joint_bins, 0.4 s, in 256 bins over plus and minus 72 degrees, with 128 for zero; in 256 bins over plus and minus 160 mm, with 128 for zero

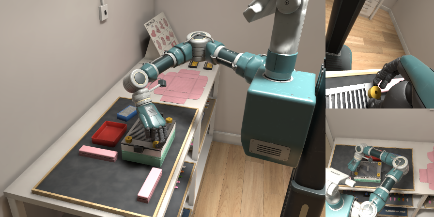R joints 96 26 -103 97 131 -76 -88, 405 24 116, 0 -1 -100, -87 50 0, 25, tips 15 25 125, 23 65 126, 6 65 125, -10 43 56, -22 41 51. Torso joints 645. Base. Camera 21 855 743, 35 -81 -48, -91 -41 2

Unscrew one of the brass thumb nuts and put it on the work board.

145 145 109 157 109 184 208 108 128 124 128 128 133 128 128 133 128 128 126 134 128 126 132 124 128 128 128
